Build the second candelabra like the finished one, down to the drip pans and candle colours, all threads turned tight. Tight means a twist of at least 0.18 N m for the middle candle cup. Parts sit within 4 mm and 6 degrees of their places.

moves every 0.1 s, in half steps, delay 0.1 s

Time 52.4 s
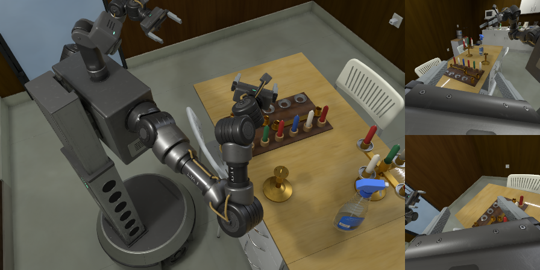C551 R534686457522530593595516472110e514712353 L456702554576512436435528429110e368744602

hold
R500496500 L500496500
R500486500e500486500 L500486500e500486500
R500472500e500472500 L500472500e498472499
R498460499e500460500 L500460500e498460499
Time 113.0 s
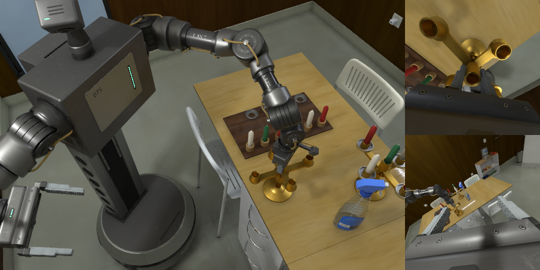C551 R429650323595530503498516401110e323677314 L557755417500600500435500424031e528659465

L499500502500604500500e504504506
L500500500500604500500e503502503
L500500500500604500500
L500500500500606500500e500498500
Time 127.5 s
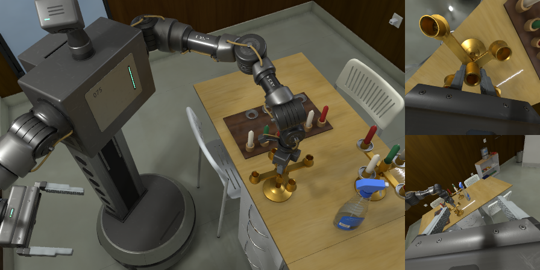C551 R429651323595530503498516401110e323677314 L557755417500600500562500579031e529667467

L500500500500606500500e496474494
L500500500500604500500
L500500500500604500500
L500500500500604500500
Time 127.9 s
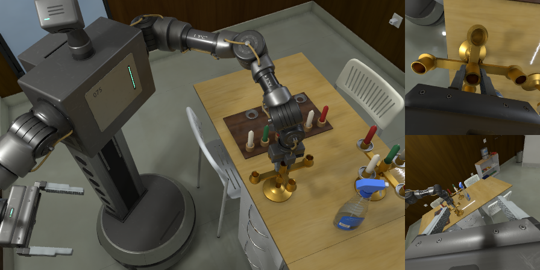C551 R429650323595530503498516401110e323677314 L557756417500600500599500512031e528662466

L500500500500604500500e500496500
L500500500500604500500
L500500500500606500500e500498500
L500500500500606500500e499504497
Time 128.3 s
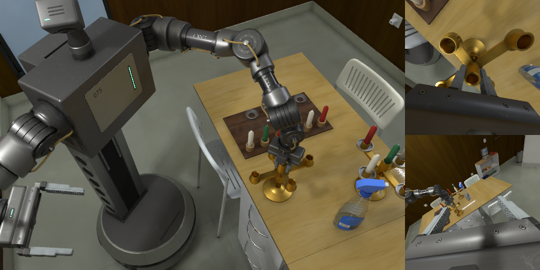C551 R430651323595530503498516401110e323677314 L557756417500600500579500439031e528660466

L500500500500604500500e502508501
L500500500500604500500
L500500500500604500500e500496500
L500500500500606500500e500502500
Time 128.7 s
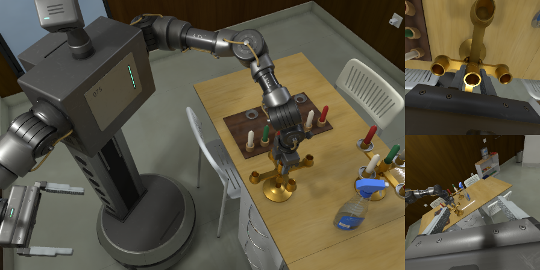C551 R430650323595530503498516401110e323677314 L557756417500600500514500401031e528660465

L500500500500606500500e500506500
L500500500500606500500e503502503
L500500500500606500500
L500500500500606500500e500496500
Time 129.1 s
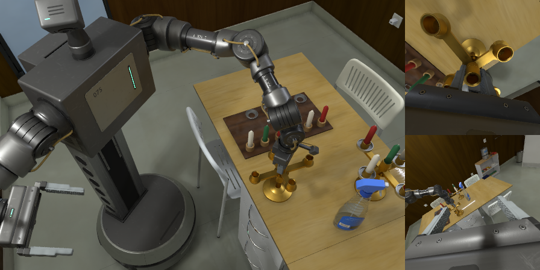C551 R430650323595530503498516401110e323677314 L557756417500600500440500420031e528660465

L500500500500606500500e503502503
L500500500500604500500e503504503
L500500500500604500500
L500500500500604500500e503502503
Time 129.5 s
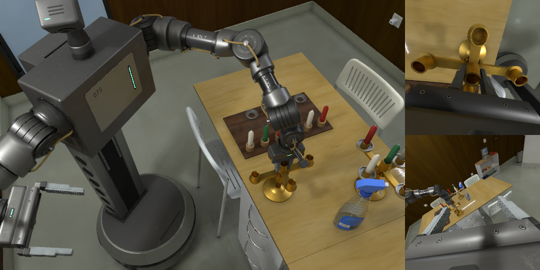C551 R430650323595530503498516401110e323677314 L557756417500600500401500486031e528660465

L500500500500604500500e504504506
L500500500500606500500
L500500500500606500500
L500500500500606500500
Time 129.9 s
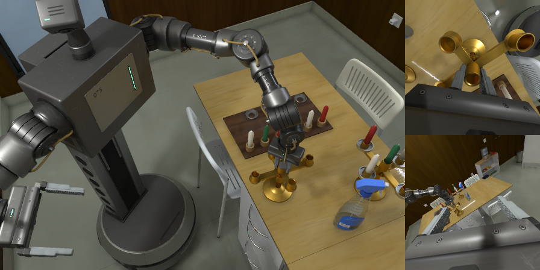C551 R430651323595530503498516401110e323677314 L557756417500600500420500560031e527659465

L500500500500606500500
L500500500500580500500
L500500500500540500500
hold
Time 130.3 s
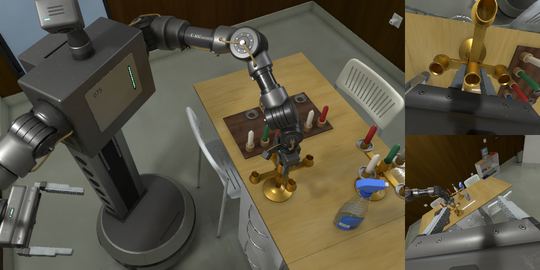C551 R429650323595530503498516401110e323677314 L557756417500600500479500598031e526655463

hold
L500500500500500500512
hold
hold
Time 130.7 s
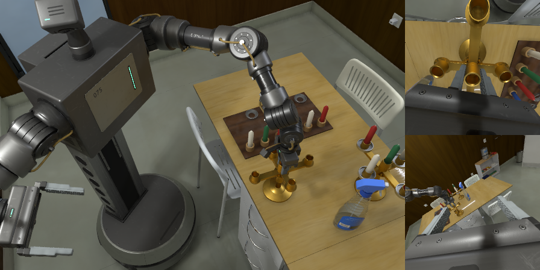C551 R429650323595530503498516401110e323677314 L557756417500600500484500599031e526654463

hold
L500500500500492500500
L500500500500456500500
L502500501500418500500
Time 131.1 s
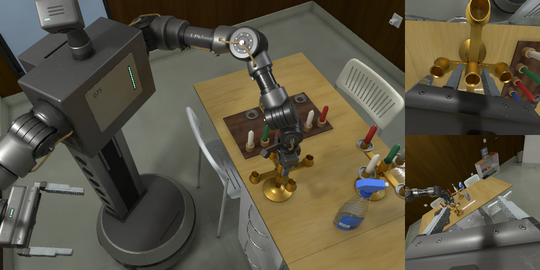C551 R429650323595530503498516401110e323677314 L557756416500600500482500598043e526655463

L500500500500400500500
L501500503500396500500
L501500503500398500500
L500500500500398500500
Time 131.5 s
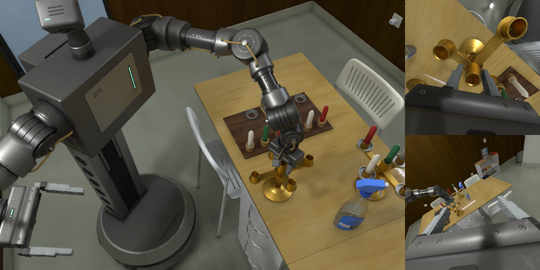C551 R429650323595530503498516401110e323677314 L557756417500600500424500565043e527659465

L498500499500398500500
L500500500500396500500
L500500500500396500500
L500500500500398500500
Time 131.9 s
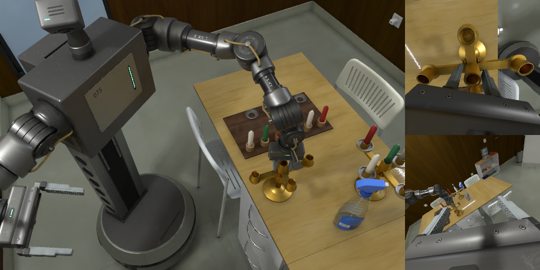C551 R429650323595530503498516401110e323677314 L557756416500600500400500494043e528664466

L499502502500398500500e503510503
L501500503500398500500
L500500500500396500500e500500500
L500500500500398500500e501494498
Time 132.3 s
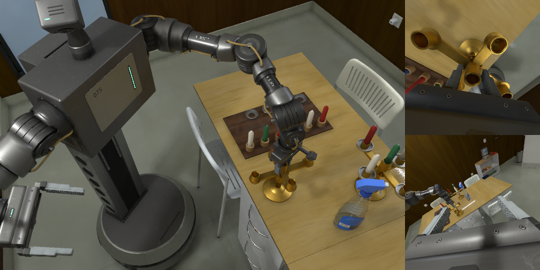C551 R429650323595530503498516401110e323677314 L557756417500600500432500426043e529667467

L500500500500396500500
L500500500500396500500e500502500
L500500500500396500500e498496499
L500498500500398500500e498494499
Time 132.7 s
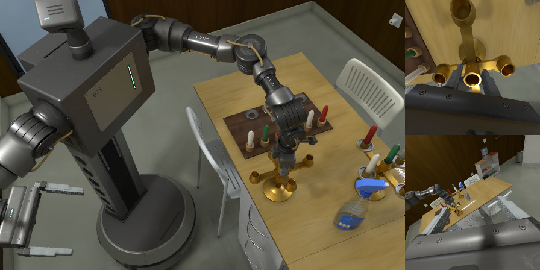C551 R429650323595530503498516401110e323677314 L557756417500600500503500400043e529667467

L497500501500398500500
L500498500500396500500e500502500
L500502500499398502500e501496498
L500500500499398502500
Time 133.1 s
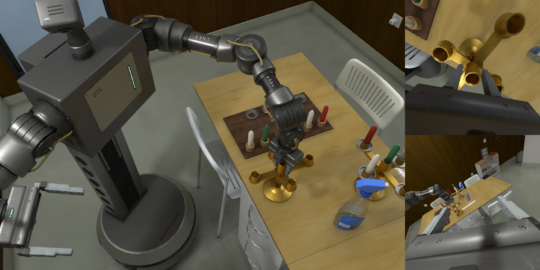C551 R429651323595530503498516401110e323677314 L557756417500600500572500431043e529667467

L500500500500396500500e498498499
L499500502500396500500e500494500
Re503502499 L500498500500396500500
L499500502500402500500e499502502
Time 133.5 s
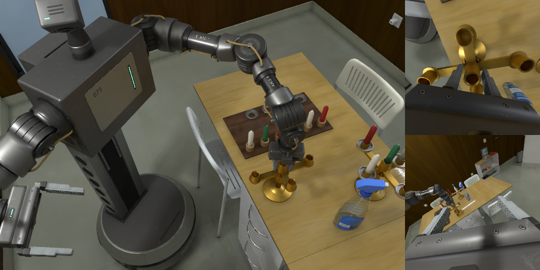C551 R430650323595530503498516401110e323676315 L557756416500600500600500499043e529666467

L499502502500440500500
L503496499500480500500
hold
L499500502499500502460
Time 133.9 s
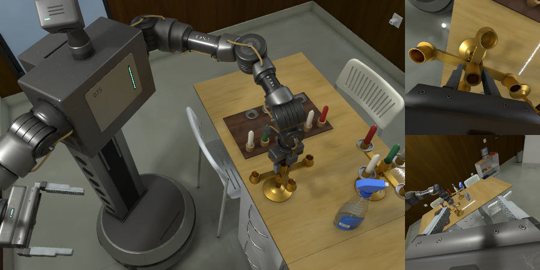C551 R430650323595530503498516401110e324677314 L557756416500600500590500544043e529667467

L500500500500500500460
L500500500500500500460
hold
L500500500500508500500
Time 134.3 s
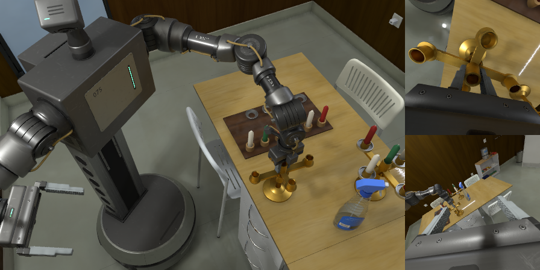C551 R429650323595530503498516401110e324677314 L557756417500600500590500544032e529667467

L500500500500542500500
L500500500500578500500e498476495
L500500500500594500500
L500500500500598500500
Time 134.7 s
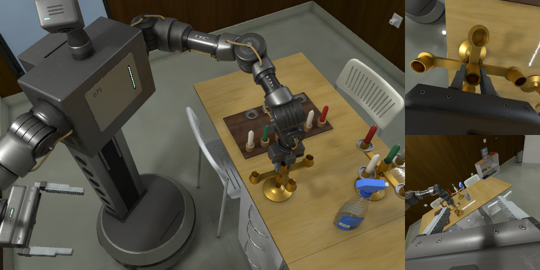C551 R429650323595530503498516401110e324677314 L557756417500600500599500516032e529665467

L500500500500600500500
L500500500500598500500
L500500500500602500500e499492497
L500500500500600500500
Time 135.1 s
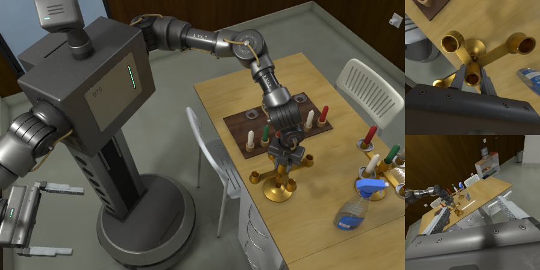C551 R429650323595530503498516401110e324677314 L557756417500600500584500445032e528660466

L500500500500598500500e500502500
L500500500500600500500e503504503
L500500500500600500500
L500500500500600500500e499498497
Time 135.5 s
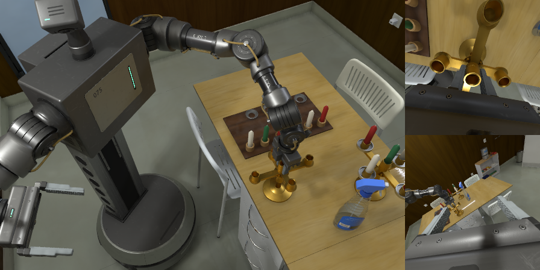C551 R429651323595530503498516401110e324677314 L557756417500600500525500403032e528660465

L500500500501598498500e503504503
L500500500498600499500e501500503
L500500500500600500500e503500503
L500500500500598500500e503502503
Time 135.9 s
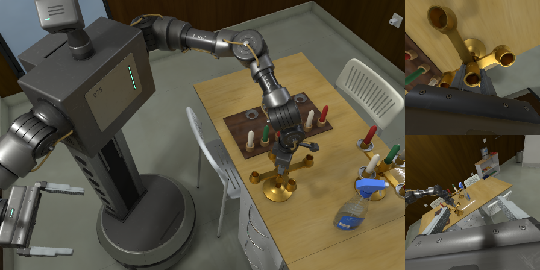C551 R430650323595530503498516401110e324677314 L557756417500600500453500412032e528660465

L500500500500600500500
L500500500500596500500e500494500
L500500500500580500500e503500503
L500500500500562500500e503506503
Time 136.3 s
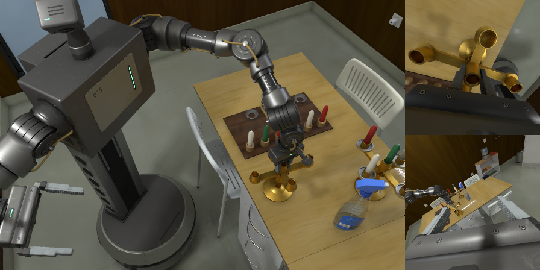C551 R429650323595530503498516401110e324677314 L557756417500600500406500466032e527660465

L500500500500546500500
L500500500500534500500
L500500500500520500500
hold
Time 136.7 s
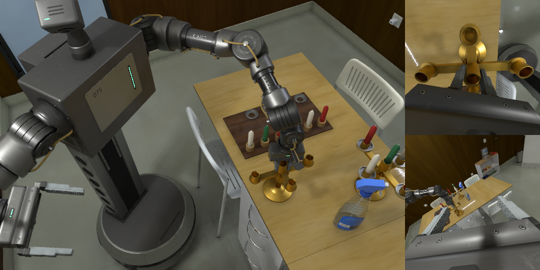C551 R429650323595530503498516401110e324677314 L557756417500600500400500500032e527660465

hold
L500500500500528500500e503506503
L500500500500550500500
L500500500500540500500
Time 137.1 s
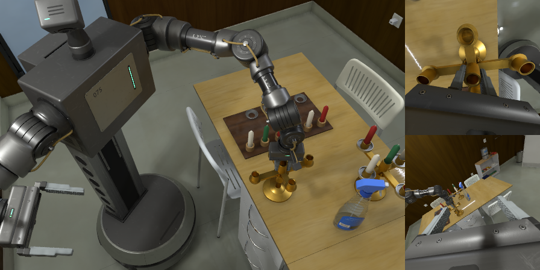C551 R429650323595530503498516401110e324677314 L557756416500600500401500511032e528660465

L499500502500518500500
hold
hold
hold
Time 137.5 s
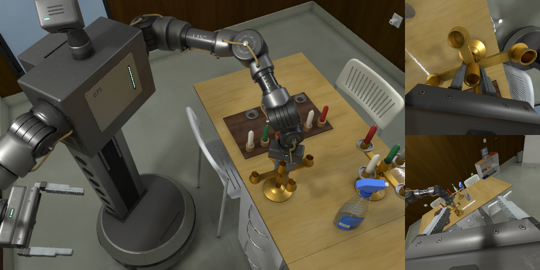C551 R429651323595530503498516401110e324677314 L557756416500600500404500528032e527660465

hold
L502500501500502500516
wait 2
L500500500
hold
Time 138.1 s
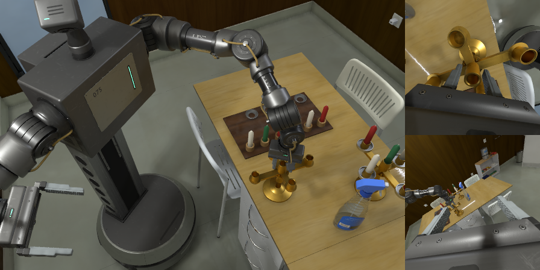C551 R429650323595530503498516401110e324677314 L557756417500600500404500528048e527660465

hold
L498470504
L497440512498498499500
L494432533493486497500
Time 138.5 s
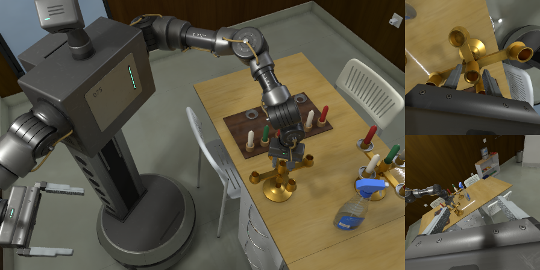C551 R430651322595530503498516401110e324677314 L557752417500600500404500528048e528658466

L490442557487474494527
L489460576485468494500
L486476586484466493500
L486484588484466493500
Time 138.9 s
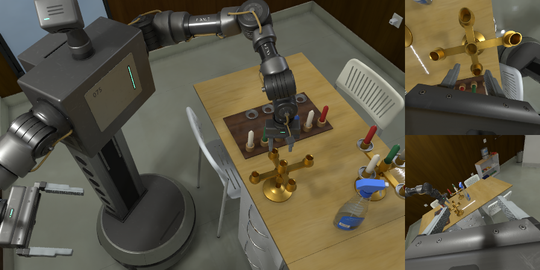C551 R429650323595530503499516401110e324677314 L555741430506599491401507509063e533649486

L484486585485466494500
L483490589485466494500
L483498589484466493500
L487510590484466491500
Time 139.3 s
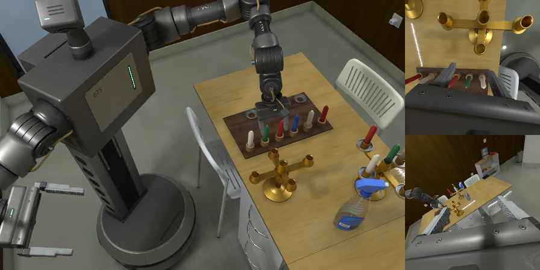C551 R429651322595530503499516401110e324677314 L551739448515597482402512483075e534648514

L487520588486466492500
L486528586485466494500
L486534581484468493500e468536597
L487542579484466491500e464540591
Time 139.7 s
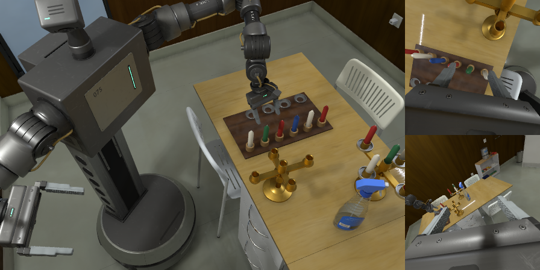C551 R430650323595530503498516401110e324677314 L549743467527593476411514457075e530654538

L488548578486466492500e462542582
L489554576485466494500
L491556570484466493500
L492560568484466491500
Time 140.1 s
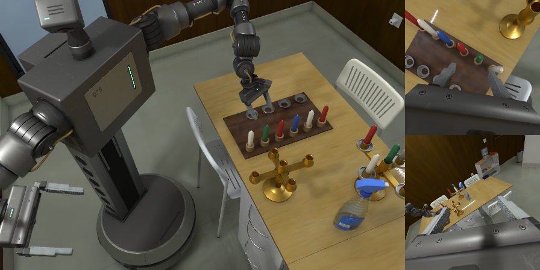C551 R429650323595530503498516401110e324677314 L546754484538589474426513434075e522664556

L490562568484468491500
L490562568484468493500
L492562568484466491500
L491558566484468491500e454534539
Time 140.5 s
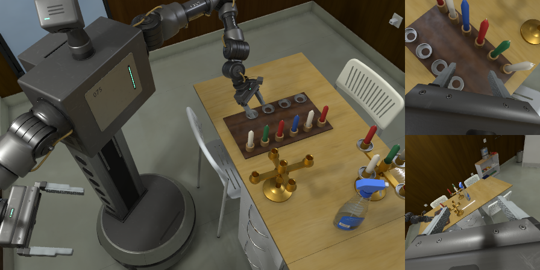C551 R429650323595530503498516401110e324677314 L544767498550583475446508416075e510673570

L492556562484470491500e466530529
L495552557488474493500e482528512
L495542541490480493500e493526501
L497524521493488497500e496518500
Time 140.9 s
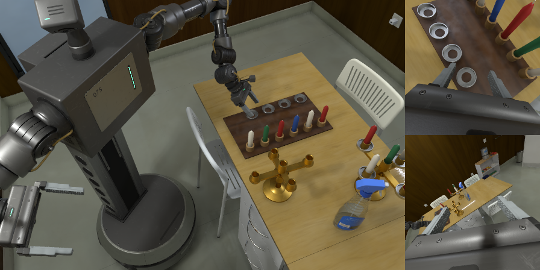C551 R429650323595530503498516401110e324677314 L542779511559578479465502406075e504680576

L499508506
hold
hold
hold
hold
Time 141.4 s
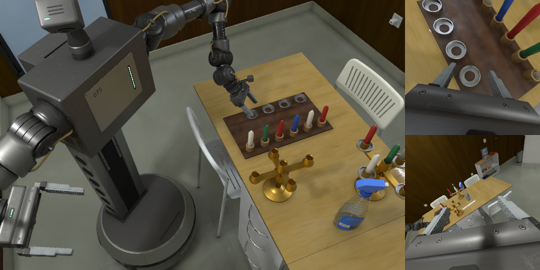C551 R429650323595530503498516401110e324677314 L542781513561577480468500405075e503682576

L501502498
hold
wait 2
L498516499
L498532499
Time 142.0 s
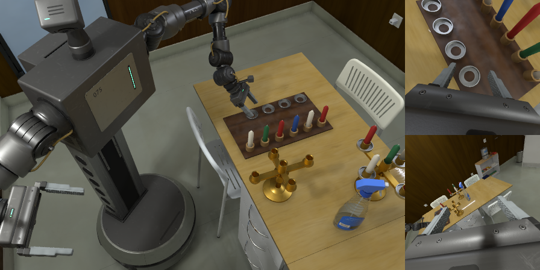C551 R429650323595530503498516401110e324677314 L542781513561577480468500405075e503682576

L500538500
L500532500
L500522500
L500512500e499512497
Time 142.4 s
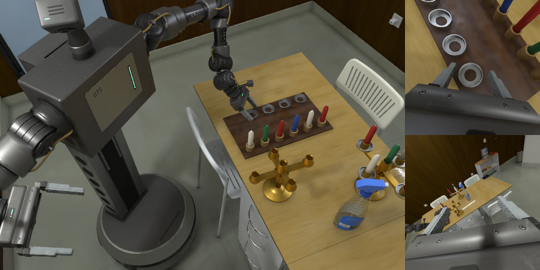C551 R430650323595530503498516401110e324677314 L542788513561577480468500405075e506687573

L500504500
hold
hold
L500500500500500500460
L500500500500500500460
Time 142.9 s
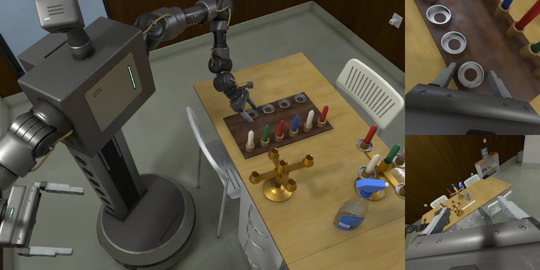C551 R429650323595530503498516401110e324677314 L542790513561577480468500405075e505688572

L500500500500500500460
L500500500500500500460
L500500500500500500490
L500500500500500500490
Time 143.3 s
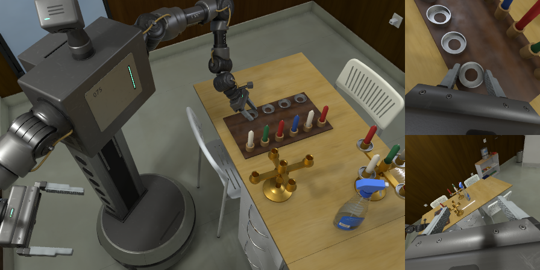C551 R429650323595530503498516401110e324677314 L542790513561577480468500405057e506688572

L500500500500500500490
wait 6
L499500502
hold
hold
hold
L503470499
L510440493
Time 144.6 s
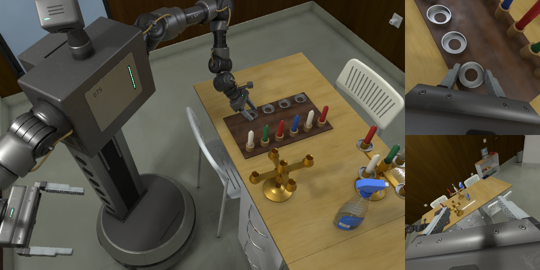C551 R429650323595530503498516401110e324677314 L542790513561577480468500405057e505688572

L527426479500502500500
L544424465500504500500
L558428453500504500500
L566428448500504500500
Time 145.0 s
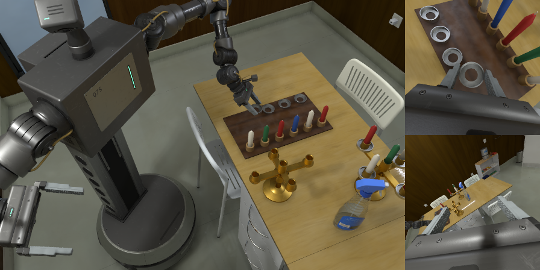C551 R429650323595530503498516401110e324677314 L547775509561577479467500406057e503680576

L568430449500504500500
L567430447502506501500
L565430446
L564432443502504501500e546480450
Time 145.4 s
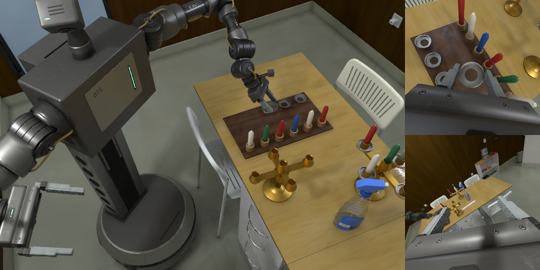C551 R430650323595530503498516401110e324677314 L562760497560576476463500407057e509677571

L563436436500504500500e549476447
L560440428500504500500e552476437
L552448420500504500500
L548456410500504500500
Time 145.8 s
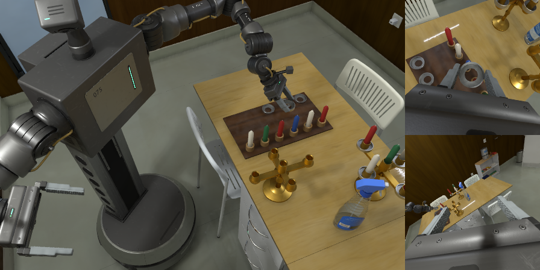C551 R430650323595530503498516401110e324677314 L575746484559577475461500408057e519672560

L538470403501506498500
L528480397501506498500
L515494391500504500500
L507504390500504500500
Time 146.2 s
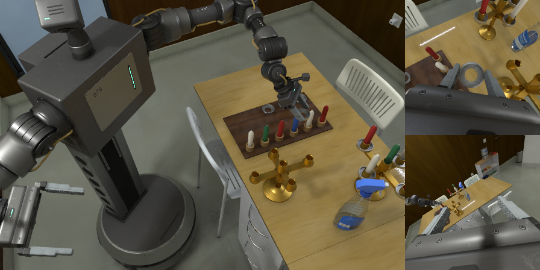C551 R430650323595530503498516401110e324677314 L584739463558577473457500410057e529670541

L501512389500504500500e526504396
L497516394500504500500e520504400
L496516400500504500500
L495516412500504500500
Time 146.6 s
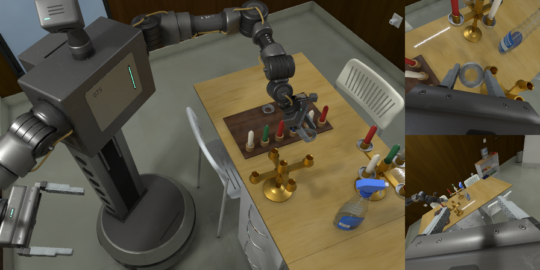C551 R430651323595530503498516401110e324677314 L585741439557577471455500411057e536671519

L497522433
L498526455501502498500
L500518480
L500506496
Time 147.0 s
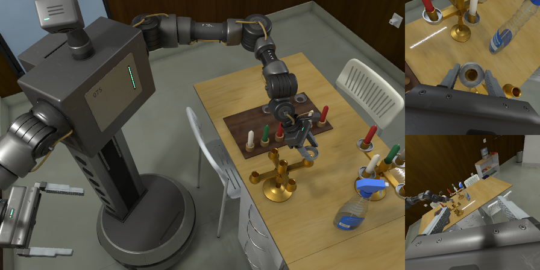C551 R429651322595530503498516401110e324677314 L584746424556577471453501412057e536674504

hold
hold
hold
hold
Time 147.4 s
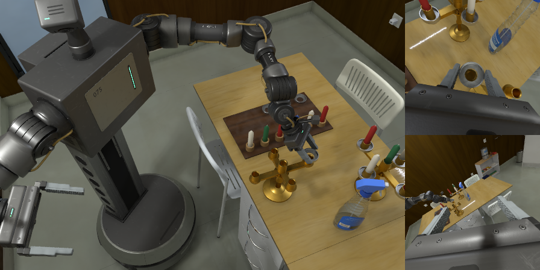C551 R429650323595530503498516401110e324677314 L584747423557577470453501412057e536675504

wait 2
L500502500
L500506500
L500510500
L500510500
